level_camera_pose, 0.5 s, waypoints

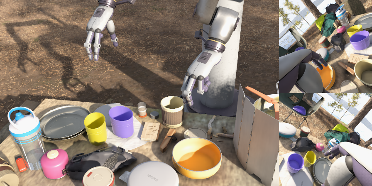R -160 443 1018, 0 100 0, -56 0 -83, 106, tips 16 -12 136, 28 115 137, 6 116 138, -11 31 88. L 149 551 850, 0 100 -1, 70 1 71, 79, tips 17 -4 137, 27 -100 138, 6 -100 138, -11 -30 89. Camera 735, -4 53 85, 100 8 0
R460611504500600500444500417106t500500500i500500500m500500500r500500500 L537638463500600499570501571079t500500500i500500500m500500500r500500500

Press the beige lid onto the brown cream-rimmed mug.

L536653464500600498573502569072t500495500i500503500m500505500
